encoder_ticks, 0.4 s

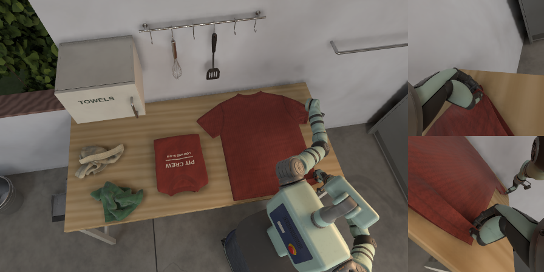R joints 60 0 -65 90 61 -79 36, 333 212 813, 0 0 -100, 23 97 0, 1, tips 14 38 99, 17 51 103, 4 52 103. L joints 69 19 96 63 -24 -66 -12, 544 625 812, 0 0 -100, -71 -70 0, 0, tips 15 -38 99, 17 -50 103, 4 -51 102. Torso joints 221. Base. Camera -452 -32 2335, 18 43 -89, 92 -38 0
2729,2053,1304,3077,2745,1152,2458,1,14,38,99,17,51,103,4,52,103,2833,2268,3137,2764,1779,1300,1917,0,15,-38,99,17,-50,103,4,-51,102,221,0,0,2048

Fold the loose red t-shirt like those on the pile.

2735,2042,1305,3060,2744,1157,2453,20,12,23,104,18,56,105,4,56,105,2833,2259,3140,2782,1785,1293,1910,20,13,-23,104,17,-56,105,4,-56,104,221,0,0,2048
